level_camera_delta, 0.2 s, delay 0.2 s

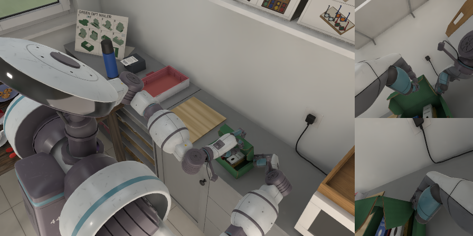R 356 1110 875, -57 49 65, 81 19 56, 0, tips 29 55 100, 26 60 154, 9 54 93. L 256 987 836, 58 68 44, -55 73 -41, 22, tips 25 -47 154, 29 -68 154, 6 -110 155. Base. Camera 1958, -1 69 72, 100 1 0

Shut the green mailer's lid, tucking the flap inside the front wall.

R500501500t500499500i499499500m500500500 L482533486520500474499t500500500i502502500m500500500 B500500500
